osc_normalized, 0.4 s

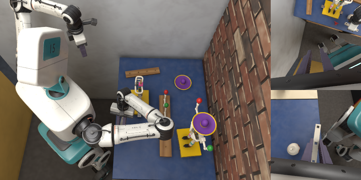R 218 -214 101, -38 -23 -90, -51 86 0, 19. L 301 118 456, -1 0 -100, -39 -92 0, 30. Base. Camera -40 -561 1474, 33 30 -90, 69 -72 1

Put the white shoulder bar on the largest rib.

[0.022, 0.025, 0.278, -0.004, -0.001, -0.460, 1.00, 0.000, 0.000, 0.000, 0.000, 0.000, 0.000, 0.54, 0.000, 0.000, 0.000]
